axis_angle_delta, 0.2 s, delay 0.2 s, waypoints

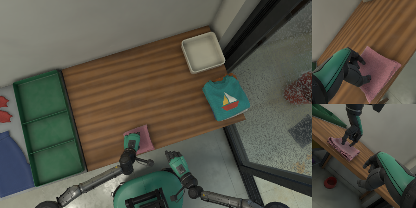R 360 -230 41, 48 12 -87, 84 21 50, 23, tips 15 21 124, 15 73 125, 7 44 74, -10 41 66, -21 39 60. L 487 -97 39, -1 0 -100, -91 42 1, 22, tips 15 -21 124, 15 -72 125, 7 -43 74, -10 -40 66, -21 -39 60. Base. Camera 465 -191 1164, 16 -5 -99, -32 -95 0

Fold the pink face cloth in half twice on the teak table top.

right position: 0.1 0.0 0.0; rotation: -0.44 0.59 0.68 0.6; gripper: 2.4; thumb: 0.0 -0.1 0.0; index: 0.0 0.0 0.0; middle: 0.0 0.0 0.0; ring: 0.0 0.0 -0.1; little: 0.0 0.0 0.0
left position: -0.1 0.1 -0.4; rotation: 0.64 -0.23 -0.73 0.1; gripper: 2.2; thumb: 0.0 0.1 0.0; index: 0.0 0.0 0.0; middle: 0.0 -0.1 -0.1; ring: 0.0 0.0 0.0; little: 0.0 0.0 -0.1
base: 0.0 0.0 0.0
